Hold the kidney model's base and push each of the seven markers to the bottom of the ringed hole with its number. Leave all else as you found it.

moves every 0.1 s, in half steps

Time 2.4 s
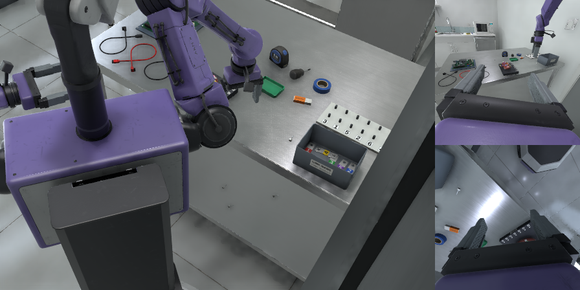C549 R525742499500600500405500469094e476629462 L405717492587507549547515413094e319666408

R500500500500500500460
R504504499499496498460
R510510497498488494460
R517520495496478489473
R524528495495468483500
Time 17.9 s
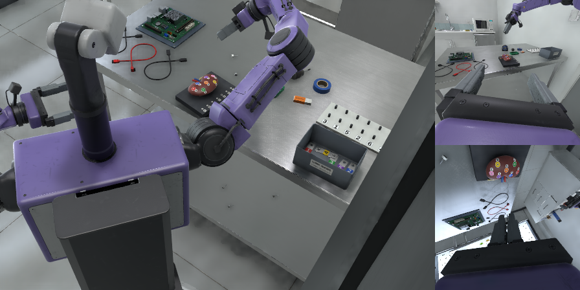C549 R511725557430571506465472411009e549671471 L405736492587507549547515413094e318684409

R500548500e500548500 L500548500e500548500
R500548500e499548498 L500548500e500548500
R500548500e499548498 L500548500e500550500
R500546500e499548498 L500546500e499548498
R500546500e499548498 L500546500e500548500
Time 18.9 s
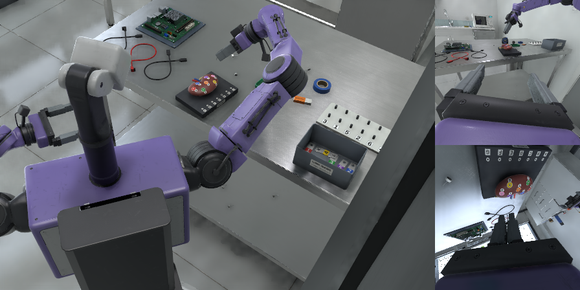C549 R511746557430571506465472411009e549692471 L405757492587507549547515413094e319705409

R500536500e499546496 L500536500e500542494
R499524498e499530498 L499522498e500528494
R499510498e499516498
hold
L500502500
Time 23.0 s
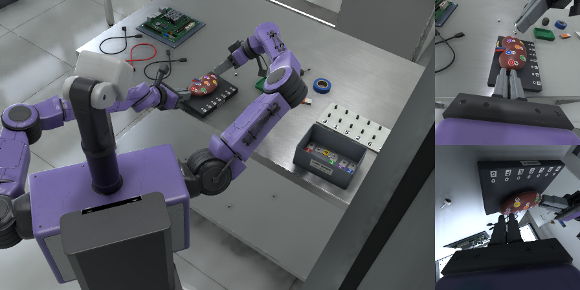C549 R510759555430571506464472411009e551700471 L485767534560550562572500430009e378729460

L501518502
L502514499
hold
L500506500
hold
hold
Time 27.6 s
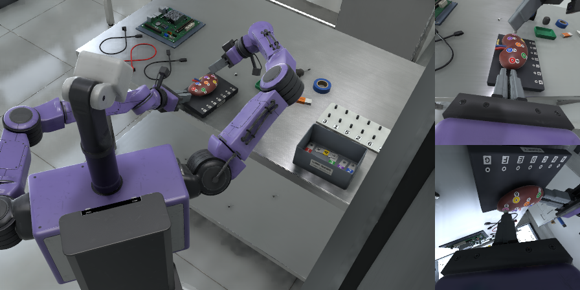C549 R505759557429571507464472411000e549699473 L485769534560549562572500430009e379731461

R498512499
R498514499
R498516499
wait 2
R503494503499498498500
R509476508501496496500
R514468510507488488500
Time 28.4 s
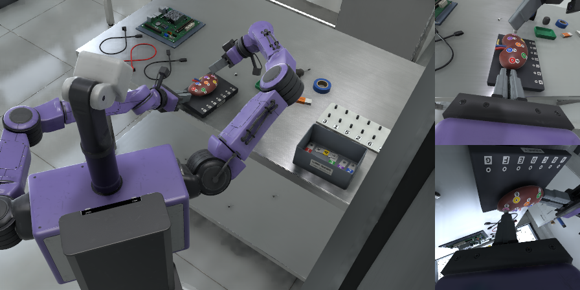C549 R505759557430571506464473411000e548699473 L485769535560549563572500430009e379731460

R518470511515480481538
R519486509520472475500
R517498509523470474500
R517504509523470472500
R517506507523470472500
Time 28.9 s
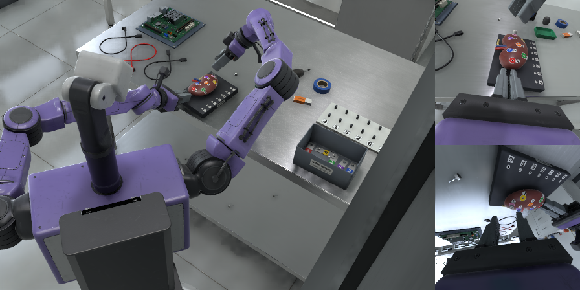C549 R509755559441581505478490403038e545696474 L485769535560549562572500430009e379731460

R517506507523470472500
R517506507523470472500
R517508507523470472500
R517508507523470472500
R517508507523470472500
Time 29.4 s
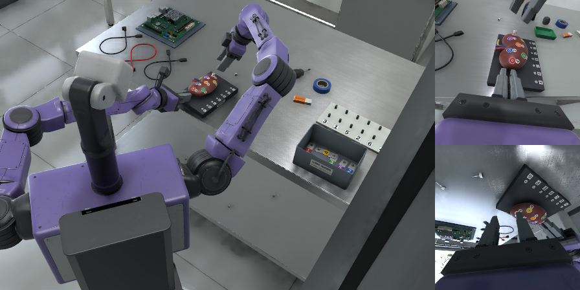C549 R513756561458590508501509400038e542693474 L485769535560549562572500430009e379731460

R515510508523468472500
R515510508523468472500
R516508510523470472500
R517508509523470472500
R516508510523470474500
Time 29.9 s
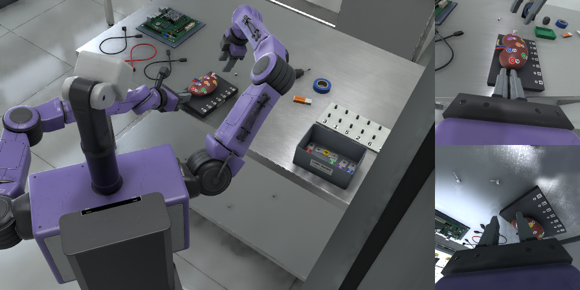C549 R516758562474595516526523406038e542690472 L485769535560549562572500430009e379731461

R516508510523470474500
R516508510523470472500
R516508510523470472500
R515508508523470472500
R514506510523470474500
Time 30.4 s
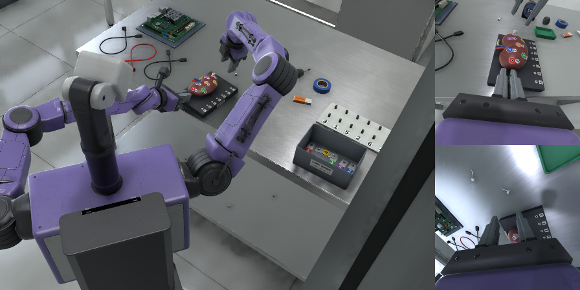C549 R519760564487595527549530418038e542688469 L485769535560549562572500430009e379731460

R514506510523470472500
R514504510523470472500
R514506510523470472500
R514506510523470474500
R514506510523470474500
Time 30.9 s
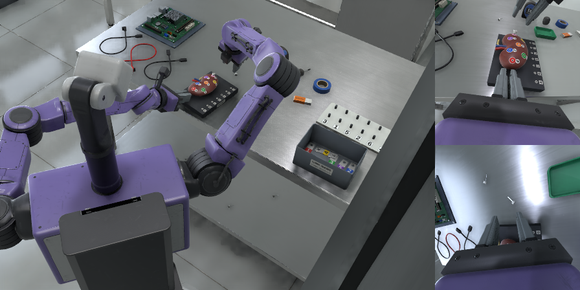C549 R522761566499590543574529439038e543686466 L485769535560549562572500430009e379731460

R514506510523470472500
R512506511523470472500
R512506511523470472500e502492487
R512506511523470474500
R512506511523468474500
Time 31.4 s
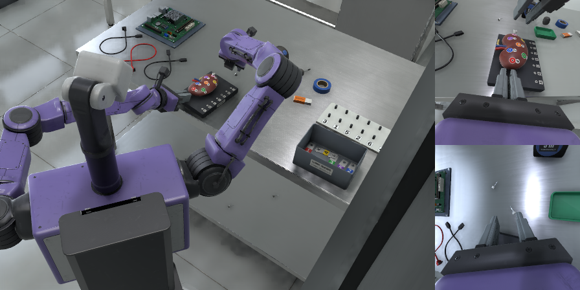C549 R525762568505582556589522460038e543684463 L485769535560549562572500430009e379731460

R512508513523468472500
R510510514523470472500
R510512512523470472500
R508516512521472475500
R507520510518474478500
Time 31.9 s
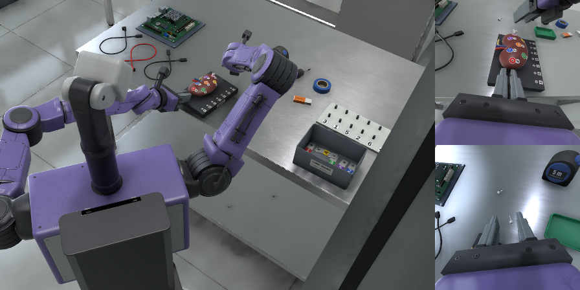C549 R527764571506569572599506486038e540681463 L485769535560549562572500430009e379731460

R504530513514482485500
R505536515
R502530512503496497500
R502518508
hold
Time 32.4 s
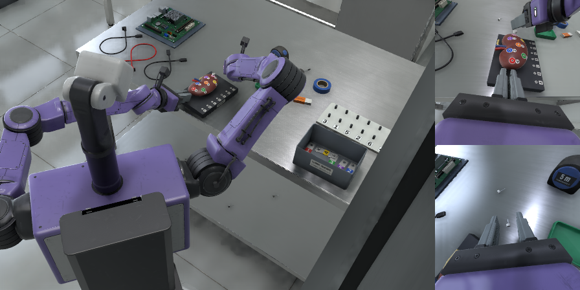C549 R528770573505564576600500494038e546688465 L485769535560549562572500430009e379731460

hold
hold
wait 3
R499502502
hold
hold
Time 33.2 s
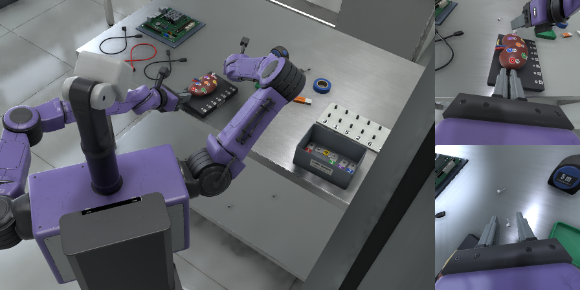C549 R528770573505564576600500494038e547688465 L485769535560549562572500430009e379731460

hold
R499512502500502500485
R499524502
R499530502
R499526502
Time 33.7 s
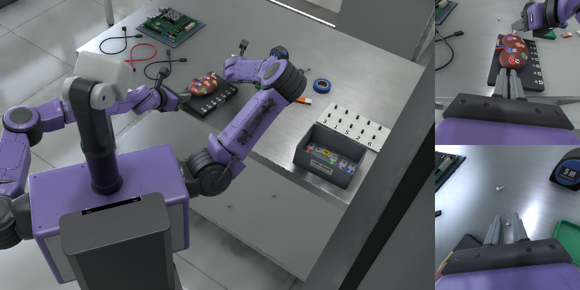C549 R528774574505564576600500493023e548691466 L485769535560549562572500430009e379731460

hold
hold
hold
R501502502500500500477
hold
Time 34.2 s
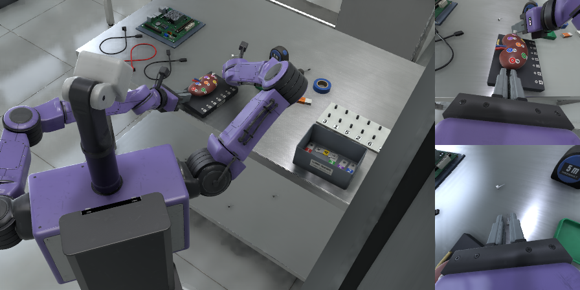C549 R528775574505564576600500493015e549692467 L485769535560549562572500430009e379731460

hold
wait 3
R500478500500502500500
R498456501499504502500e477464486
R493444496497512509500e460448485
R489450491493522517500e449444491
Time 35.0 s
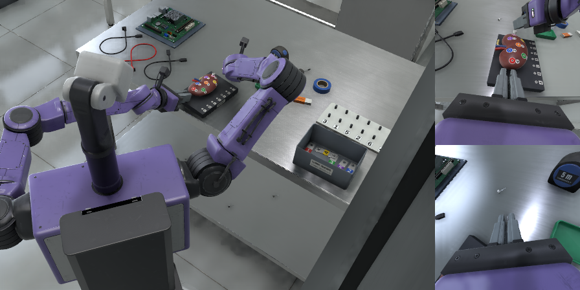C549 R528769573506565576600502491009e546688465 L485769535560549562572500430009e379731460

R484464488489530524500
R484474488487534527500
R484484488488536529500
R486488488488536529500
R484490488488536529500
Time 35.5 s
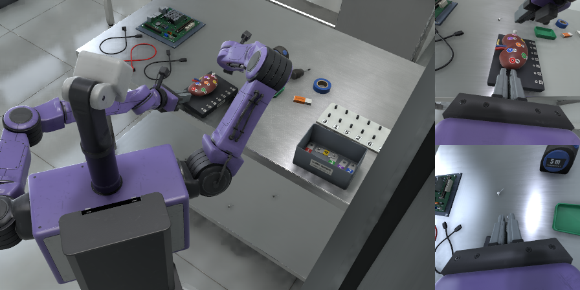C549 R524763571510572569592519467009e537680464 L485769535560549562572500430009e379731461

R483490486488534529500
R481492487487534527500
R481492487487534527500
R481492487487534527500
R483492486488536529500e502502499
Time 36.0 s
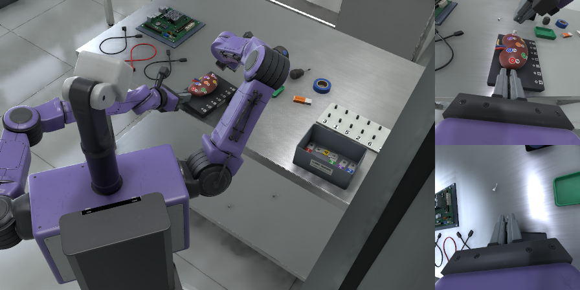C549 R521761568511579560577531445009e535679464 L485769535560549562572500430009e379731460

R481492487488536529500e502502499
R481492487488536529500
R481492487487534527500
R481492487489534526500
R481492487490534528500
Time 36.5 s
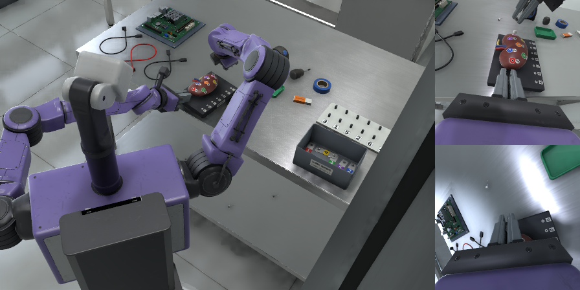C549 R517759565508586550550540423009e535678464 L485769535560549562572500430009e379731460

R481492487490534528500
R482490489488534529500
R479492488488534529500
R479492488488536529500
R479492488488536529500
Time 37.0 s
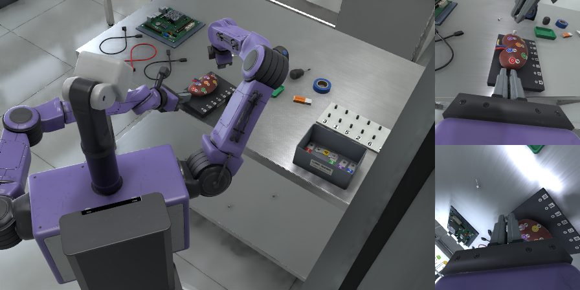C549 R512757562501591542520541411009e534678464 L485769535560549562572500430009e379731460

R479490488487534527500
R479490488488534529500
R480490489488534529500
R480490489488536529500
R480490489488534529500
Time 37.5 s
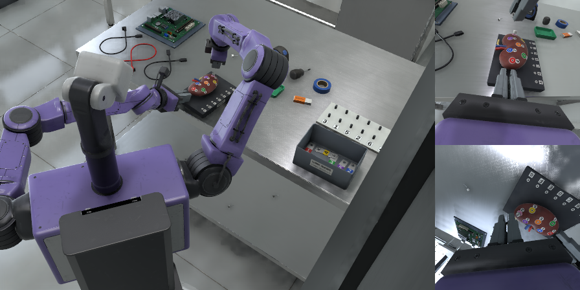C549 R508755559491593535488534407009e534678463 L485769535560549562572500430009e379731460

R478490488488534529500
R479490488488534529500
R479490488487534527500
R480490489487534527500
R478492490488534529500
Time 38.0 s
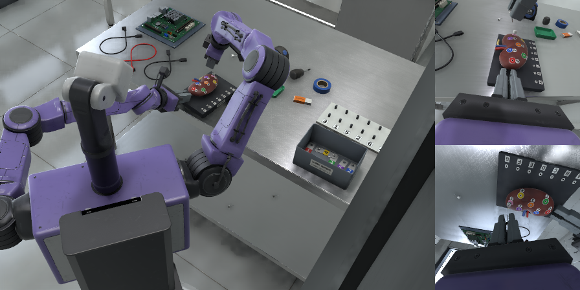C549 R504753556480593530459520411009e535677462 L485769535560549562572500430009e379731460

R480494489488536529500
R480498489488534529500
R484506488489532526500
R488514489492526521500
R495526491494518514500
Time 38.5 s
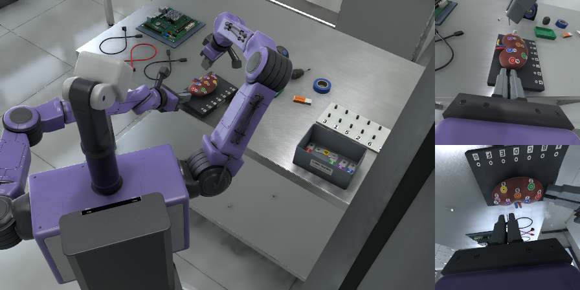C549 R500753554469590529436503423009e536677461 L485769535560549562572500430009e379731460

R501534491
R505534494
R505526496
hold
hold
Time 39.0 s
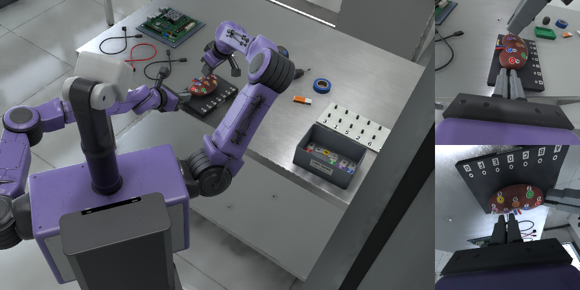C549 R500758552467590529433500426009e538678461 L485769535560549562572500430009e379731460

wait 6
R502502501
R502504501
R504506499
R502506499
R502508499
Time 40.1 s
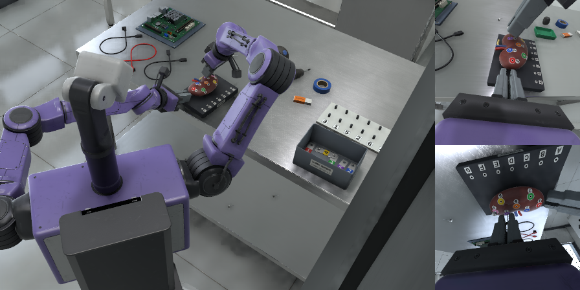C549 R501759552467590529433500426009e538679461 L485769535560549562572500430009e379731460

R502510499
R502512499
R502510499
hold
hold
R501504502500500500510
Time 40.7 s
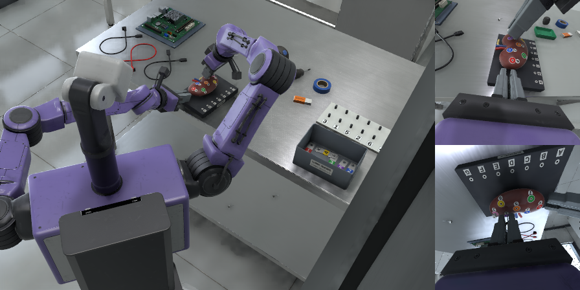C549 R501760552467590529433500426009e539679461 L485769535560549563572500430009e379731460

R501504502500500500506
hold
hold
R500498500
R494488506
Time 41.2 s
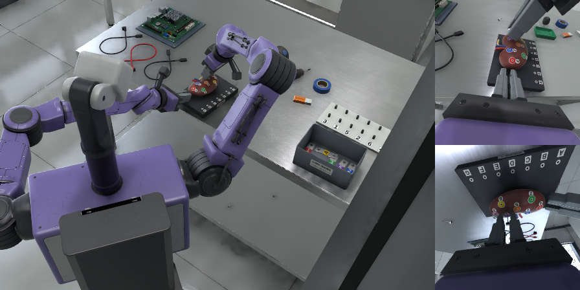C549 R501761552467590530433500426015e539679461 L485769535560549562572500430009e379731460

R487476512e493498504
R479472519e488498510
R477476520
R482488516
R490494509
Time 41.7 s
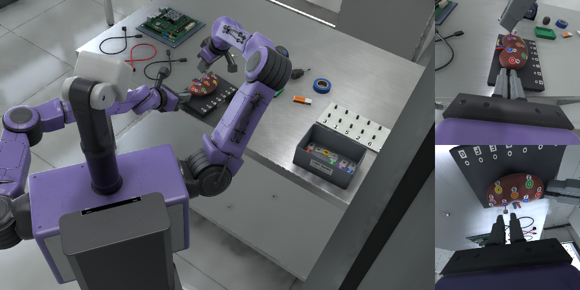C549 R497756555467590529433500426015e536679463 L485769535560549563572500430009e379731460

hold
R500500500500500500485
hold
hold
hold
R501502502
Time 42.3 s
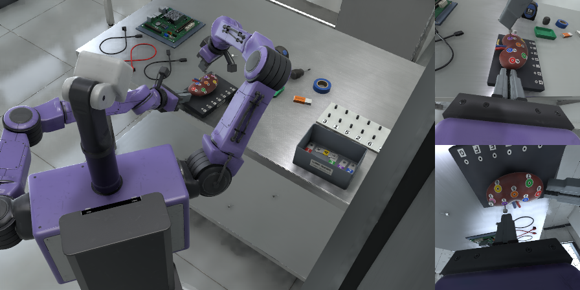C549 R497756555467590529433500426000e536678463 L485769535560549562572500430009e379731460

R501508502
R502514499
R503520497
R505522496
R505520496
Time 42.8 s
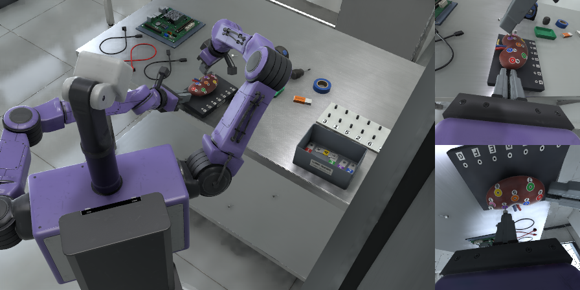C549 R497759555467590530433500426000e537679464 L485769535560549562572500430009e379731460

R504518499
hold
hold
hold
R499486504
R497466511499498496538
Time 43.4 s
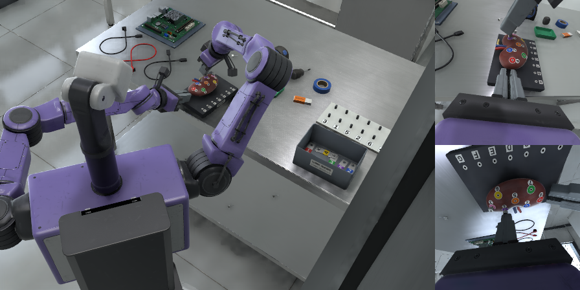C549 R497759555467590530433500426000e537679464 L485769534560549563572500430009e379731460

R501456525497492484500
R508464533496484472500
R514484538493480464500
R521502540494478460500
R524512539494478460500
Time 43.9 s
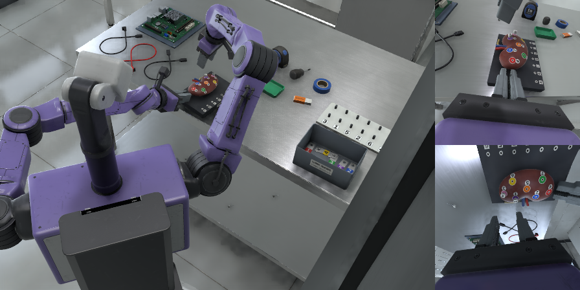C549 R500753561482595524442509419038e528678469 L485769535560549563572500430009e379731460

R526514538494476460500
R526514536494476460500
R528514537496476459500
R528512537496478459500
R528512537496478459500
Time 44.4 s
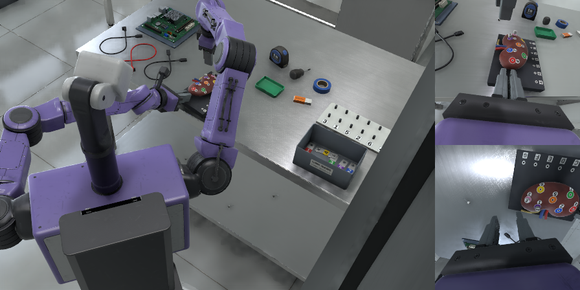C549 R505756569507598519462520410038e516683478 L485769535560549563572500431009e379731460

R526512538493478458500
R527512540493476458500
R527512540496476459500
R527510540496476459500
R527510540496476459500
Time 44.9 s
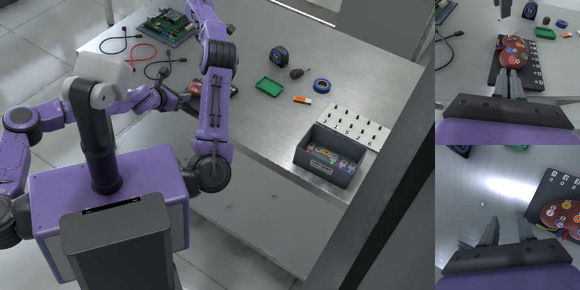C549 R511758577532593518484524404038e506690486 L485769535560549563572500431009e379731460

R525510540496476459500
R525510540496478459500
R526508542496478459500
R527508542493478458500
R526508542493476458500
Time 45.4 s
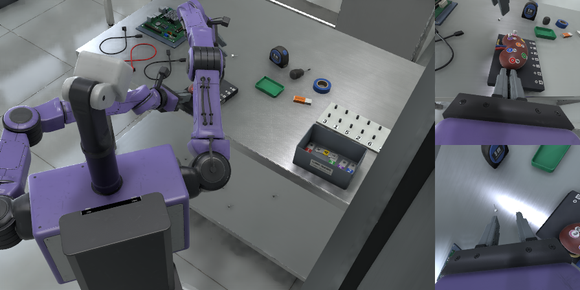C549 R517760585555581521507521402038e498700492 L485769535560549563572500431009e379731460

R526508542496476459500
R523508541496476459500
R524508543496476459500
R524512543494476460500
R523520541495478462500
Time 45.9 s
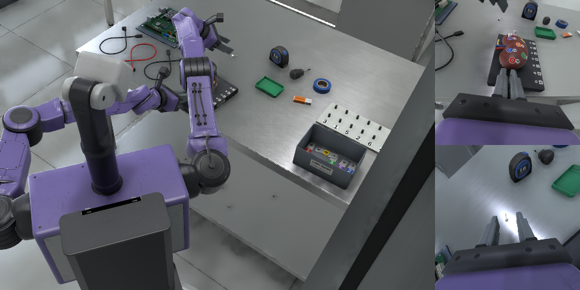C549 R522762594572562529529511405038e493713496 L485769535560549563572500430009e379731460

R524528537496480466500
R521538527
R518544517500492487500
R513534509
hold
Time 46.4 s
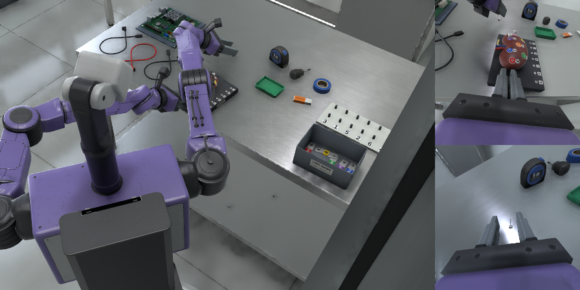C549 R526769599579551535539503408038e492725498 L485769535560549562572500430009e379731460

hold
R500502500
hold
hold
R502514501498502501485
R506526500498504501500
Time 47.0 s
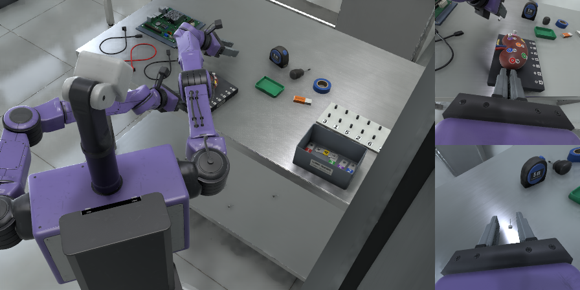C549 R527770599579551535539503408038e492725498 L485769535560549562572500430009e379731460

R506534498
R506528498
R502518499
hold
hold
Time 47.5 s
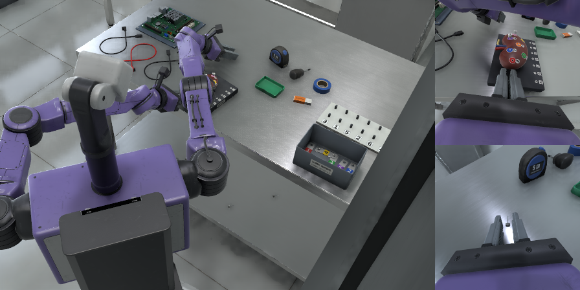C549 R528774599579551534537503407023e493731498 L485769534560549563572500430009e379731460

R501504502500500500477
hold
hold
hold
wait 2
R500480500
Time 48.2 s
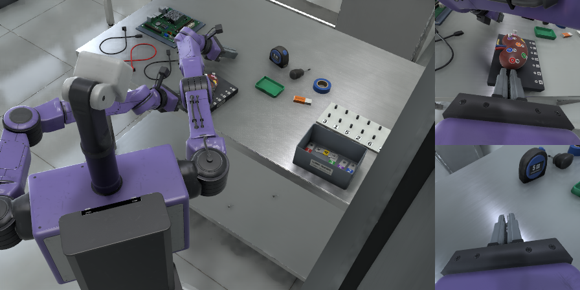C549 R528774599579551534537503407009e493731498 L485769534560549562572500430009e379731460

R498458499499500502500
R489440485496504514500
R479442465492508528500
R470456449489512539500
R465472442488514543500
